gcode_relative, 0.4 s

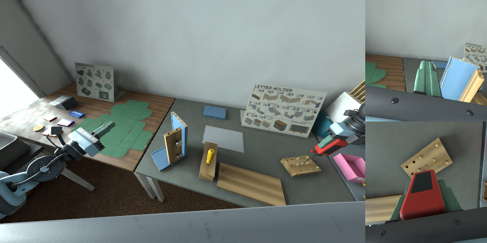R 398 -666 963, 1 1 -100, -29 -96 -1, 42. L 476 261 1073, 82 -58 0, -58 -82 0, 0. Base. Head -3 45. Camera 127 -5 1421, 71 -4 -70, -5 -100 0

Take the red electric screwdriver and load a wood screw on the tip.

T1 G91 G1 X0.0 Y0.3 Z26.6 A0.0 B0.0 C0.0 S32.1
